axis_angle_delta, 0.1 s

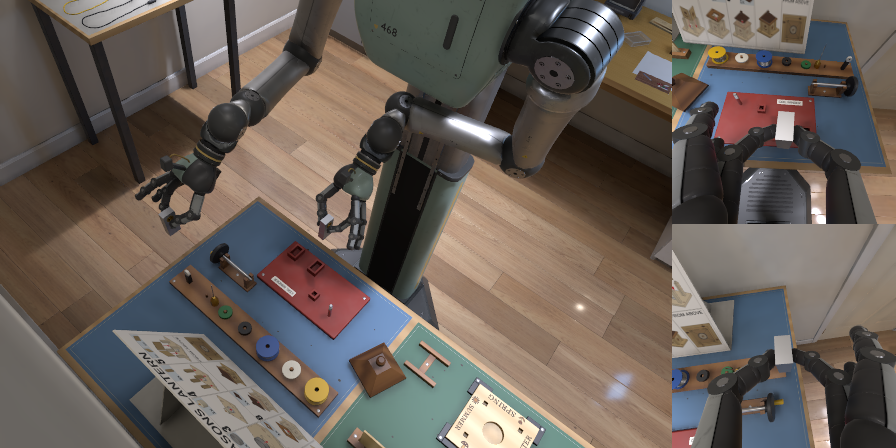R 532 -258 1003, 70 -5 -71, -8 -100 0, 9, tips 0 -15 144, 23 80 145, 0 12 146, -23 80 145. L 290 -27 960, 73 -1 -68, 0 -100 0, 9, tips 0 15 144, 23 -80 145, 0 -12 146, -23 -80 145. Base. Camera 849 352 1847, -51 -33 -79, -64 77 9

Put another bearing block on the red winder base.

right position: 0.0 0.1 0.0; gripper: 0.0; thumb: 0.0 2.4 -1.3; index: 0.0 0.0 0.0; middle: 0.0 -3.7 -2.3; ring: 0.0 0.0 0.0
left position: 1.0 0.1 -2.1; rotation: -0.94 0.08 0.32 0.1; gripper: 0.0; thumb: 0.0 -2.4 -1.3; index: 0.0 0.0 0.0; middle: 0.0 3.6 -2.4; ring: 0.0 0.0 0.0
base: 0.0 0.0 0.0
